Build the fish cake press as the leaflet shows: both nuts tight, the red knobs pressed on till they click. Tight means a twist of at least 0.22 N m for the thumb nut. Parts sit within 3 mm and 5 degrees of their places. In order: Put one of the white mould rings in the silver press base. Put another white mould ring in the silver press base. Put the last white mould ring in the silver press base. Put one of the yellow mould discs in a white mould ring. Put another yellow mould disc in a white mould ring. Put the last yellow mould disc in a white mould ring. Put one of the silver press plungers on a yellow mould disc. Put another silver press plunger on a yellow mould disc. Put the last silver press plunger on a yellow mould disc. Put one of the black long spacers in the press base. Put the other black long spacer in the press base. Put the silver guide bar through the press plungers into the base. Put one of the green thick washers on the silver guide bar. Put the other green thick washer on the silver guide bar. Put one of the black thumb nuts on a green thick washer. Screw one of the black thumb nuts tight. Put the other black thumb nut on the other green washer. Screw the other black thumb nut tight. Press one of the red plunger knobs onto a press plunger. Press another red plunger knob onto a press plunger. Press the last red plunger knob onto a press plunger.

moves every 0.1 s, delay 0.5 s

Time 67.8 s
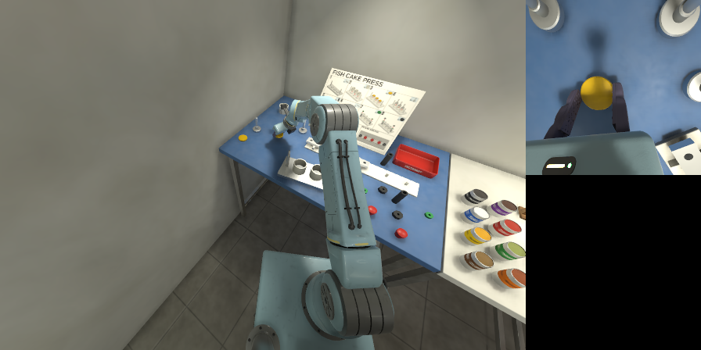C552 R526648431469587537576499565047e549566343

R523486454499478500500
R523486455499478500500
R524486454499478500500
R524487453499479500500
R524491454499478500500e523488474
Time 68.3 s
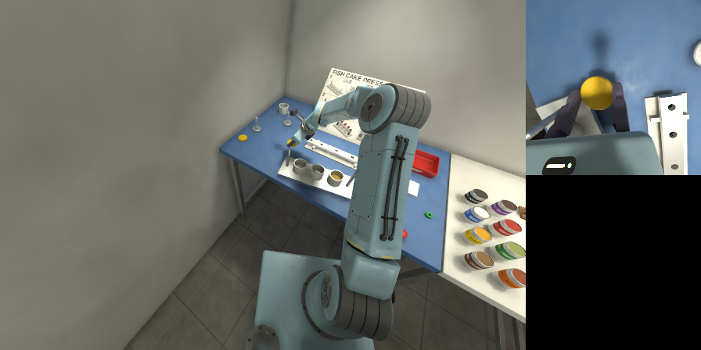C552 R537642409458588524549499587047e570552330

R523496457500479500500e521491478
R518506468500485500500e516497487
R509514482499492500500e510504499
R504513494e506506503
hold
